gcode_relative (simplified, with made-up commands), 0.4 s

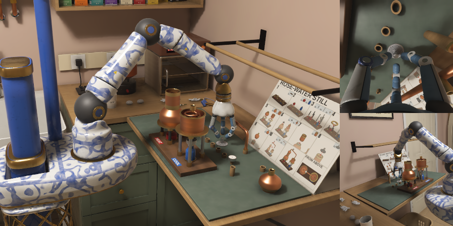R 579 -16 57, 7 0 -100, 100 3 7, 25, tips 0 -21 147, 18 10 147, -18 10 147. Base. Camera -116 -1215 708, 33 86 -38, 94 -35 3

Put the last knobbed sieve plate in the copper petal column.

G91 G1 X-0.2 Y1.2 Z-15.2 A0.0 B0.0 C0.0 S0.0
M100 (thumb) 0.0 5.8 0.0
M100 (index) -4.3 -2.5 0.1
M100 (middle) 4.3 -2.5 0.1
